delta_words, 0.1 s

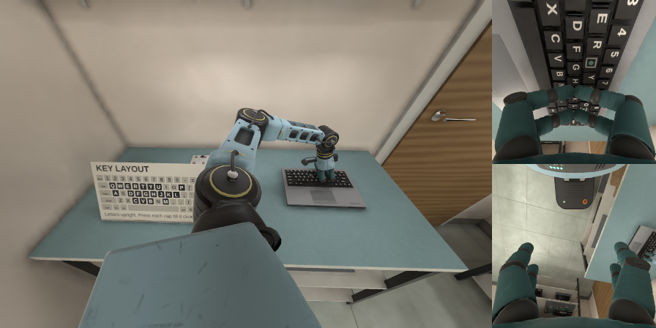R 229 138 -41, 0 100 0, -22 0 98, 112, tips 19 -66 131, 19 66 131, -19 66 131, -19 -66 131. L 350 544 505, 28 96 -1, 4 0 100, 0, tips 19 7 109, 19 -7 109, -19 -7 109, -19 7 109. Base. Head 77 42. Camera 1374, 0 68 74, 100 0 0

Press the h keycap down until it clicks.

R right 0 L down 5t500497498i500505497m500505497r500495497 B500500500 E500500
